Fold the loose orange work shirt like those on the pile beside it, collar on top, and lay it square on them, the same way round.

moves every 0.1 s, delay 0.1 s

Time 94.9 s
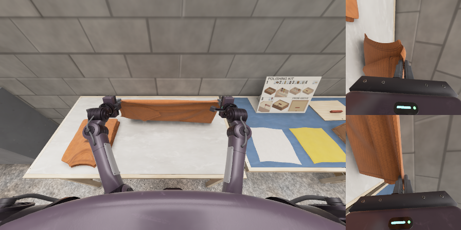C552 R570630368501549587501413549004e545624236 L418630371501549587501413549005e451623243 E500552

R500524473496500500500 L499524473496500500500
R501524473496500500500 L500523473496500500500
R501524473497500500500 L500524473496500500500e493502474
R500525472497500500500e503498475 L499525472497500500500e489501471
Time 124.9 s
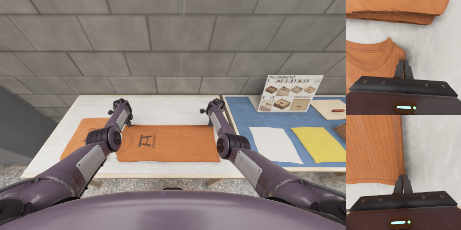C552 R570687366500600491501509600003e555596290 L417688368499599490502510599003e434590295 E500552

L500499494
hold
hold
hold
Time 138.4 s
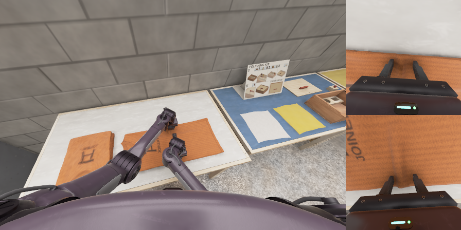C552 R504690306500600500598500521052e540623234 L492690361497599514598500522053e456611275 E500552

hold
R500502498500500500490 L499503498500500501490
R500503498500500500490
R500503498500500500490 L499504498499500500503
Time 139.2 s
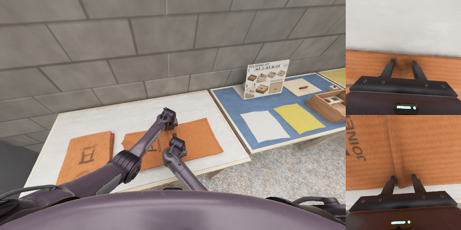C552 R504690306500600500598500521048e540623234 L492690361497599514598500522049e456611275 E500552

R500502498500500500490 L499503498500500500490
R500502498500500500490 L499504498
hold
R500502498500500500503 L499503498500500500503
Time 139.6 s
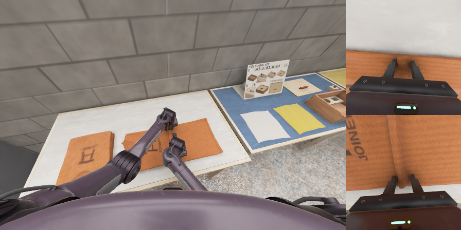C552 R504690306500600500598500521038e540623234 L492690361497599514598499522039e456611275 E500552

hold
R500503498500500500494 L499504498500500500494
hold
R499502498 L499503497499500501490
R499502498499500500490 L499503498499500501490
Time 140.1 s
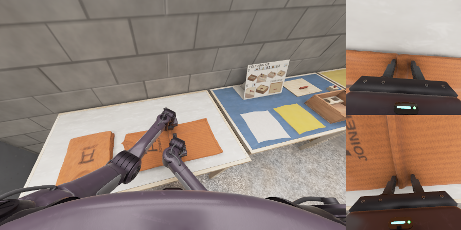C552 R505690306500600501598500521035e540623234 L492690361497599514598500522033e456611275 E500552

L499504498500500500503
R500502499500500500503
hold
L499503498
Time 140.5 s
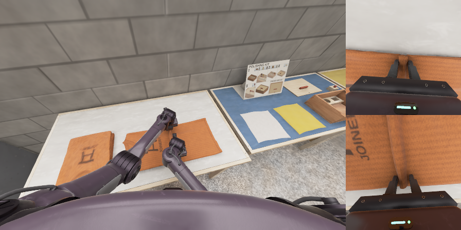C552 R504690306500600500598500521031e540623234 L492690361497599514598500522026e456611275 E500552

hold
R500502498
hold
hold
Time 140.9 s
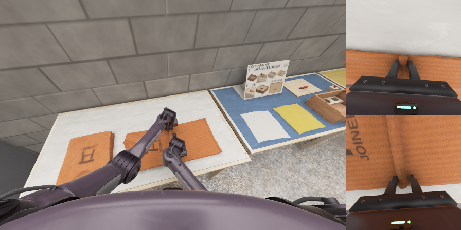C552 R504690306500600500598500521034e540623234 L492690361497599514598500522031e456611275 E500552

hold
hold
R500502498500499500490 L499504498500500500490
R500502498500499500490 L499504498500500500490
R500502498499500500490 L499503498499500500490
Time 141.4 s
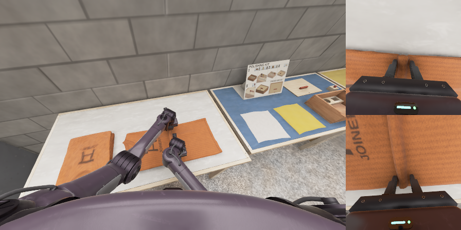C552 R504690306500600501598500522034e540623234 L492690361497599514598499522035e456611275 E500552

hold
hold
R500503499500500500503
R501503499500500500493 L499504497500500501493
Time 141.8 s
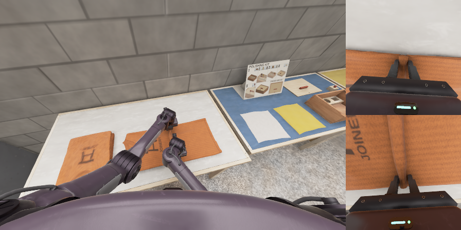C552 R504691306500600500598500522028e540623234 L492690361497599514598500522026e456611275 E500552

R500502498500500500490
R500502498500500500490 L499503498500500500500
R500503498500500500490 L499504498500500500504
L499504498500500500509
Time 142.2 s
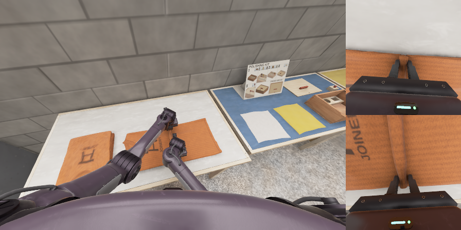C552 R505690306500600501598500522019e540623234 L492690361497599514598500522019e456611275 E500552

R499502498
R499502498499500500492 L499503497499500500490
L499503497499500500490
R500502498500500500500 L499503498500500500490
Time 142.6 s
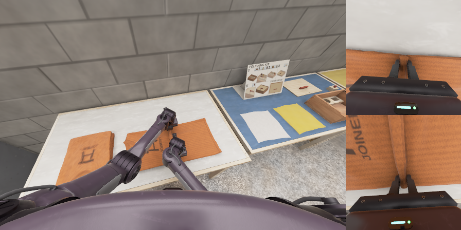C552 R504690306500600500598500522019e540623234 L492690361497599514598500522021e456611275 E500552

L499503497500500501490
hold
L499504498
R500500499 L500499499500500500500
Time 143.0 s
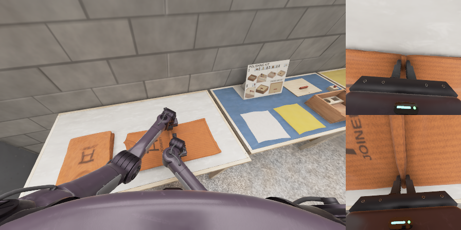C552 R504690306500600500598500522012e540623234 L492690361497599514598500522013e456611275 E500552

L500499499
hold
R500500499
hold
hold
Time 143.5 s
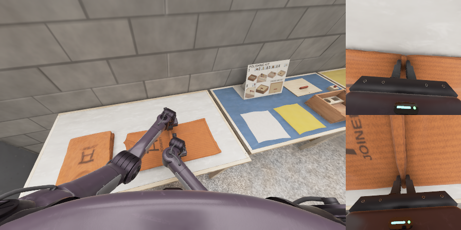C552 R504690306500600500598500522012e540623234 L492690361497599514598500522013e456611274 E500552

R500500499500500500494 L500500499500500500494
R500500499500500500494 L500500499500500500494
R500500499500500500494 L500500499500500500494
hold
R500500499501500500495
R501500499501500500495 L500500499500500500495
R501500499500500500495 L500500499500500500495
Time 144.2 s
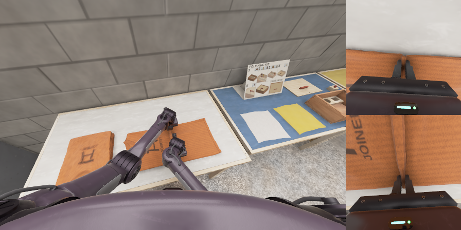C552 R504690305500600501598500522009e540623233 L492690361497599514598500522010e456611275 E500552

L500500499500500500495
hold
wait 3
R500498500 L500498499
R500499499 L500499499
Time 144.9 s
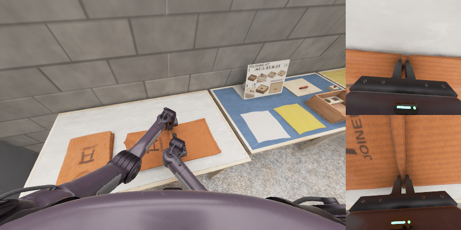C552 R504690305500600500598500522009e540623234 L493690361497599513598500522010e456611275 E500552

hold
hold
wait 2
R501499500 L500499499
R503495501501498500500 L498495500501498500500
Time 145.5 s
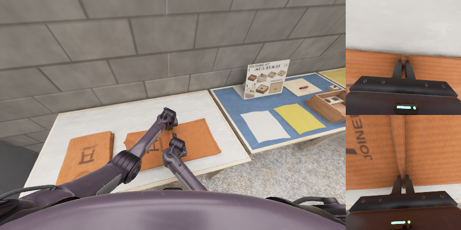C552 R504690306500600500598500522009e541623234 L493690361497599513598500522010e456611274 E500552

R505490502502496500500 L496491501502497500500
R506488503502496500500 L496489502502496499500
R506487504503495500500 L496487501501495499500
R506487504503494499500 L496487501501495499500
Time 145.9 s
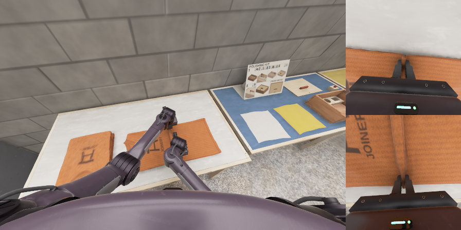C552 R506686307500600503596499527009e546624235 L491686361497599515596499527010e454612273 E500552

R506487505503495499500e519501507 L496486501502495499500
R506486505504495500500 L496485501502494500500
R507484505504494500500 L496485502502494500500
R507484505504493499500 L496485501503494499500
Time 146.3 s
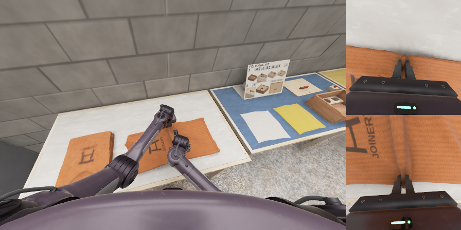C552 R509679310500600509593497536009e555625237 L489679363497598518593497536010e453613271 E500552

R507484506504493499500 L495484501503493498500
R507484506504493499500 L495483501502493499500
R507483507504493499500 L495483501502493499500
R507482507504493499500 L496483500503493499500
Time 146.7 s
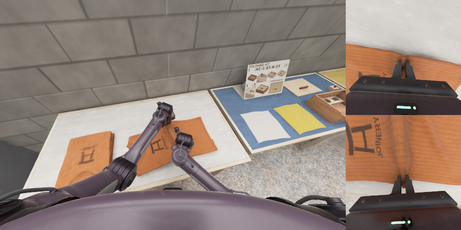C552 R512673312500599515590493544009e562624240 L487673363497598521590494544010e451615269 E500552

R507482507504492499500 L495482500503493498500
R507482507504492500500 L495481500502493498500
R507481507504492500500 L494481500502492498500
R507481508505492499500 L495482500503492498500
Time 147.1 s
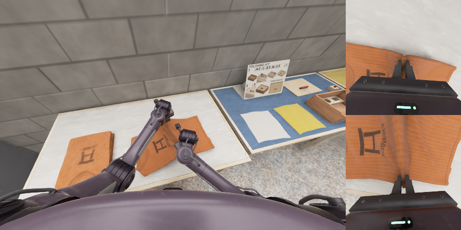C552 R515665316498598520584490553009e568623241 L485665364497597524584489553010e449616268 E500552

R507481509505492499500 L495482500503492498500
R508480508504492499500 L495480500502492498500
R507480508504492499500 L495480499502492498500
R507480509504492498500e506497508 L495480499503492498500
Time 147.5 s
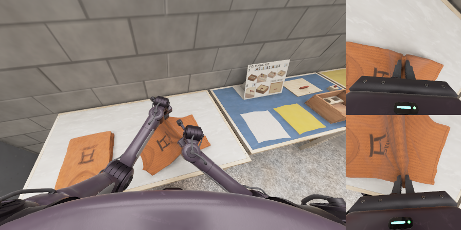C552 R519656321497596527576485563009e572622243 L483656364497596528576484563010e448616267 E500552

R507480509504492498500e505498508 L495480498502492498500
R506480509504491499500e503499505 L495480498502492497500
R506480508504491499500e501499504 L496480498502492497500
R506479509504492498500e501498505 L496480498502492497500
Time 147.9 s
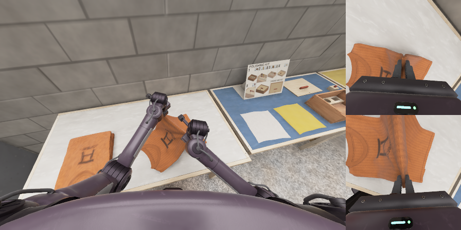C552 R522647325495594532567479571009e574621245 L481647364498595530567479571010e446616267 E500552

R506479509504492498500e500499505 L496479498503492496500
R506479509504492498500 L495480497502492496500
R506480509504492498500 L495480496502492497500
R505480510504492498500 L496479497502492496500
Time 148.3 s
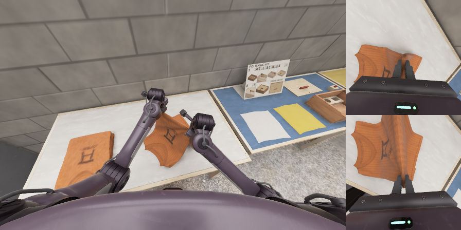C552 R525639329494593536558474577009e575620247 L479639363499594533558474577010e444616267 E500552

R505480509503491498500 L497480497502492496500
R505479509503492497500 L497480496502493496500
R504479509504492497500 L496480496502493496500
R504480509504492497500 L496480496502493496500
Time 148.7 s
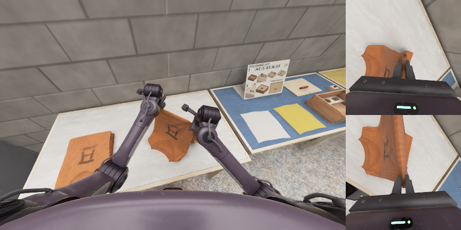C552 R527630334492591540547468582009e574620251 L478630362501593536548468582009e442616268 E500552

R504480509503493497500 L497480496503493495500
R504480509503493497500 L498480495503493495500
R504481508503493497500e496497512 L498481495502494495500
R503481508504493497500e497496512 L498481495502494495500
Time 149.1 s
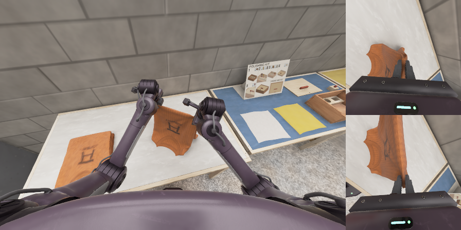C552 R529621339491590544535462585008e574618255 L477621360504592540535461585009e441616268 E500552

R503481508504493497500 L498481495502494496500
R502481508503493497500 L498481495503494496500
R502481508503494497500 L498482495503494495500
R502482507504494497500 L498483495503495495500
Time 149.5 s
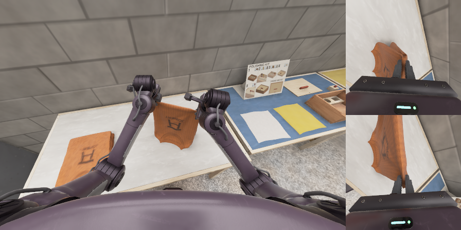C552 R531614343491588547525457586008e572617260 L476614359507590544526456586009e439615269 E500552

R502483507504494497500 L498483495503495495500
R502483507503495498500 L499483494503495496500
R502484506503495498500 L499484494503495496500
R501484506504494497500 L499484494503495496500
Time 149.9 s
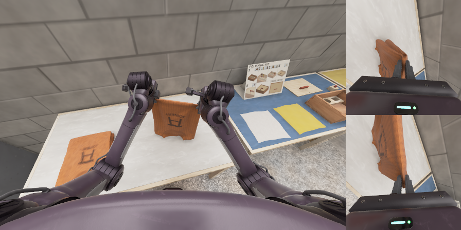C552 R532607346490586550517452586008e570616263 L476607357509587548517451586009e438615270 E500552

R500484506504495497500 L499485494502496496500
R501485505503496498500 L499485495502497496500
R501486505503496498500 L500485495503496496500
R500487505503495498500 L500486495503496497500
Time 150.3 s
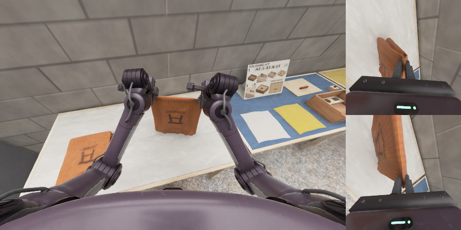C552 R532600350489583554508447584008e569615266 L476599354512584552507447584009e436614271 E500552

R500486504503496498500 L499487494503497497500
R500487503503496498500 L499488494503497497500
R500489503503496498500 L500489495503497497500
R500493501e499497506 L500493497
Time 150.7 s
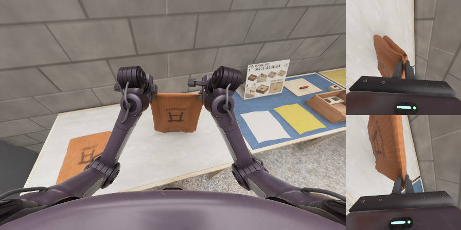C552 R532595352488582557501443582008e567614269 L475594353513581557501443582009e434614271 E500552

hold
hold
hold
hold
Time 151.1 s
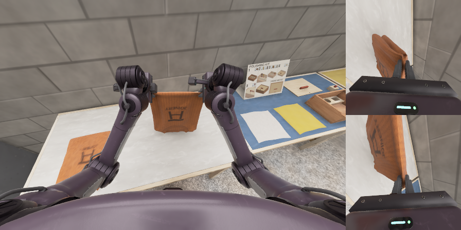C552 R532594352488581557501443582008e567613270 L475594353513581557501443582009e434614271 E500552

hold
hold
R500499498
hold
hold
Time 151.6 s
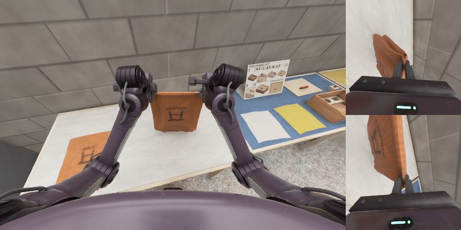C552 R532594352488581557501443582008e568613270 L475594353513581557501443582009e434614271 E500552

hold
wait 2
B498502501
B494508502
B490514504
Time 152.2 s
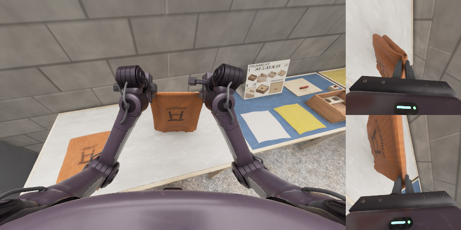C552 R532594352488581557501443582008e566613269 L475594352513581557501443582009e433613270 E500552

B485520506
B480526508
R497498497 B476532509
B472537511
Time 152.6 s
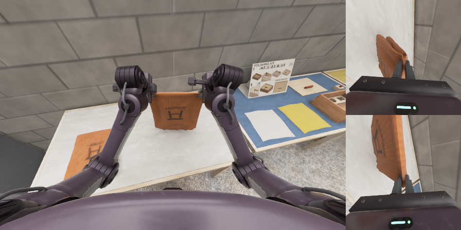C552 R532594351488581557501443582008e565613268 L475594352513581557501443582009e431614269 E500552

B469541512
B466545513
B464548514
B461551515
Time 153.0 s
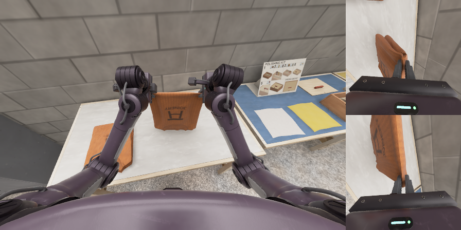C552 R532594352488581557501443582008e564613267 L475594352513581557501443582009e430614268 E500552

B460553516
B459554517
B458555517
B458555516
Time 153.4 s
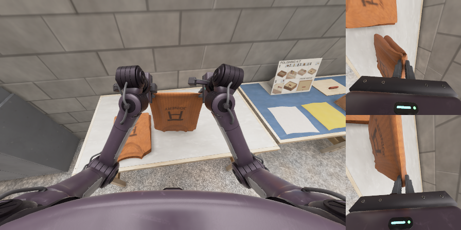C552 R532594352488581557501443582008e564613268 L475594352513581557501443582009e431614268 E500552

B459555516
B460553516
B462550515
B464547514
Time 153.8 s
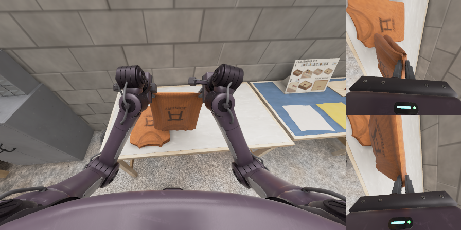C552 R532594352488581557501443582008e568613270 L476594353513581557501443582009e435614271 E500552

B467544513
B470540512
B473535510
B477530509
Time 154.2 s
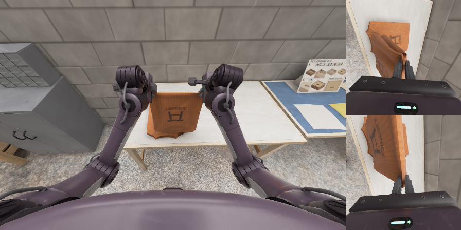C552 R532594352488581557501443582008e566613269 L476594353513581557501443582009e433614270 E500552

B482524507
B487518505
B491512503
B495506502
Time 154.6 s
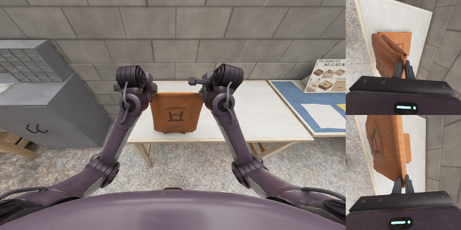C552 R533594352488581557501443582008e568613270 L476594353513581557501442582009e436614272 E500552

hold
hold
hold
hold
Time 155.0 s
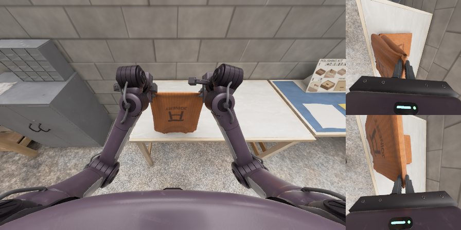C552 R532594352488581557501443582008e567613270 L475594353513581557501443582009e434614271 E500552

hold
hold
hold
hold
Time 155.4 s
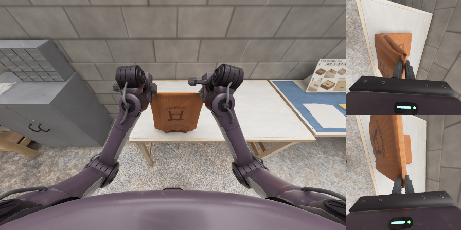C552 R532594352488581557501443582008e568613270 L475594353513581557501442582009e434614271 E500552

hold
hold
hold
hold
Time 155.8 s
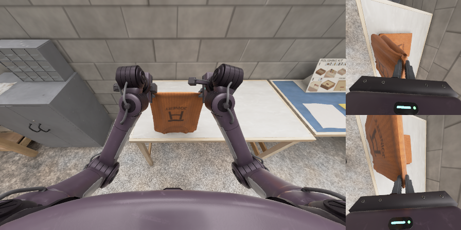C552 R532594352488581557501443582008e568613270 L475594353513581557501443582009e434614271 E500552

hold
hold
hold
hold
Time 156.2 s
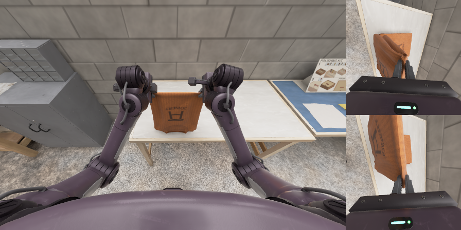C552 R532594352488581557501443582008e568613270 L475594353513581557501443582009e434614271 E500552

hold
hold
hold
hold
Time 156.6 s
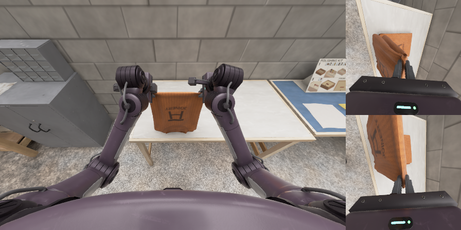C552 R532594352488581557501443582008e568613270 L475594353513581557501443582009e434614271 E500552

hold
hold
hold
hold
hold
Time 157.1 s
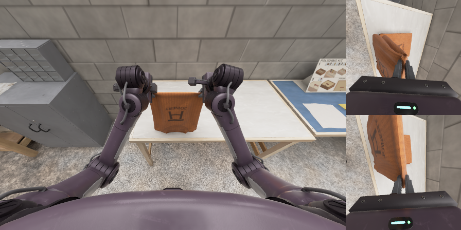C552 R532594352488581557501443582008e568613270 L475594353513581557501443582009e434614271 E500552

hold
hold
R500504498 L500504497
R500509497499499499500 L500509496499499500500
R500510497 L500510496498499500500
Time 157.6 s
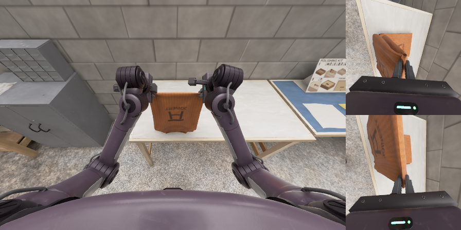C552 R532596352488582556500443582008e567614268 L476596352513582556501443582009e434614270 E500552

R500510498499500500500 L500510497498499500500
R500511498498500500500 L500511498498499500500
R500511498498500499500 L500512498498500500500
R500512499498500499500 L500512499498500500500
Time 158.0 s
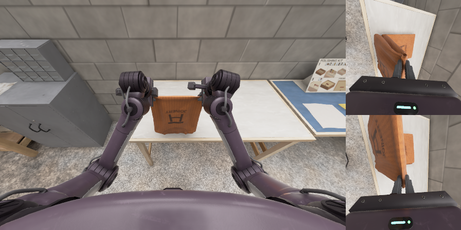C552 R532601351489583554500446584008e567616266 L476601352512584554501446584009e434616268 E500552

R501512501 L500511501
R500512503498500500500 L501512503498500500500
R500512505498500500500 L500512504
R501512506498500499500 L500512506498499500500
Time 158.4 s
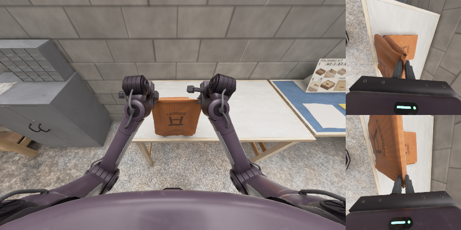C552 R533607353489585551501448586008e564617264 L476607353512585551501448586009e436617266 E500552

R500511506498500499500 L500511507498499500500
R500510508498500499500 L500510508498499500500
R500510509498500500500 L500510509498500500500
R500509509498500500500 L500509510498500500500
